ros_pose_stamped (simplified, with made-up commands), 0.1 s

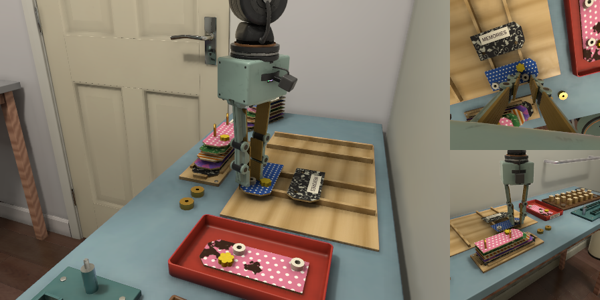R 630 412 962, 0 0 -100, -41 -91 0, 29. Camera 808 -215 1302, -32 86 -41, 94 35 1
pose: {position: {x: 0.6302, y: 0.4121, z: 0.9617}, orientation: {x: -0.977, y: 0.211, z: 0.001, w: 0.001}}
gripper: {position: 0.0292}

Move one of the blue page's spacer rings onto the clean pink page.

pose: {position: {x: 0.6302, y: 0.4122, z: 0.9618}, orientation: {x: -0.977, y: 0.211, z: 0.001, w: 0.001}}
gripper: {position: 0.0162}
